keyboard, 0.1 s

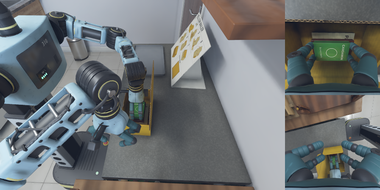R -92 422 230, 0 100 0, -96 0 26, 36, tips 19 -26 110, 19 26 111, -19 26 111, -19 -26 110. L -43 582 472, 0 100 1, 9 -1 100, 82, tips 18 47 131, 19 -51 131, -19 -51 131, -19 47 131. Base. Camera 1494, -3 72 69, 100 4 0

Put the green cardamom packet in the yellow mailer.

L> x1 thumb 0 7 0 index 0 -11 -1 middle 0 -11 -1 ring 0 10 0
